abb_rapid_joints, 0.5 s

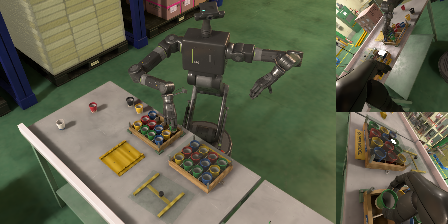R joints 75 31 -71 96 54 -71 37, 550 -58 940, 0 0 -100, 90 44 0, 39, tips 15 19 125, 24 73 126, 6 73 126, -10 42 60, -21 40 54. L joints -11 92 41 103 123 -87 -39, 353 400 1117, 0 0 -100, -50 87 0, 96, tips 15 12 123, 21 -106 124, 4 -106 125, -13 -107 122, -28 -104 102. Torso joints 282. Base. Camera 1854 385 2265, -70 -26 -66, -31 95 -4
T_ROB_R: MoveAbsJ [75.4,30.6,-70.9,96.4,54.3,-70.8,37.2], vmax, fine, tool0;
T_ROB_R: g_MoveTo 39.4;
T_ROB_R: Set_thumb [14.5,18.6,124.5];
T_ROB_R: Set_index [24.0,72.9,125.6];
T_ROB_R: Set_middle [6.4,73.1,125.6];
T_ROB_R: Set_ring [-9.8,41.6,59.9];
T_ROB_R: Set_little [-21.3,40.1,54.3];
T_ROB_L: MoveAbsJ [-11.4,92.3,40.7,102.7,123.3,-87.2,-39.5], vmax, fine, tool0;
T_ROB_L: g_MoveTo 96.0;
T_ROB_L: Set_thumb [15.1,12.0,123.1];
T_ROB_L: Set_index [21.1,-105.7,124.2];
T_ROB_L: Set_middle [4.0,-106.2,125.3];
T_ROB_L: Set_ring [-12.5,-106.9,121.5];
T_ROB_L: Set_little [-28.1,-104.4,102.2];
Set_torso [282.0];
Set_base [0.0,0.0,0.0];

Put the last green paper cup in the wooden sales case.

T_ROB_R: MoveAbsJ [72.7,30.7,-71.8,95.9,51.7,-68.3,37.4], vmax, fine, tool0;
T_ROB_R: g_MoveTo 43.2;
T_ROB_R: Set_thumb [14.8,17.3,124.4];
T_ROB_R: Set_index [24.0,74.5,125.6];
T_ROB_R: Set_middle [6.4,74.6,125.6];
T_ROB_R: Set_ring [-10.0,41.3,60.2];
T_ROB_R: Set_little [-20.9,40.1,54.2];
Set_base [0.1,0.0,0.0];
